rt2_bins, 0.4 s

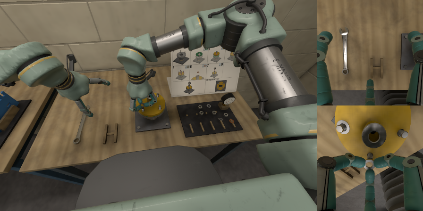R 440 13 967, 0 0 -100, -94 -34 0, 17, tips 0 -18 132, 14 8 132, -14 8 132. L 478 216 1030, 48 0 -88, 43 -87 23, 142, tips 0 82 147, 71 -41 147, -71 -41 147. Base. Head -8 52. Camera 101 -9 1392, 61 -9 -79, -14 -99 0

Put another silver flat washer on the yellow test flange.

0 128 128 120 128 128 128 251 128 128 128 128 128 128 128 128 128 128 128 128 128 128 128 1 128 128 128 128 128 128 128 128 128 128 128 128 128 128
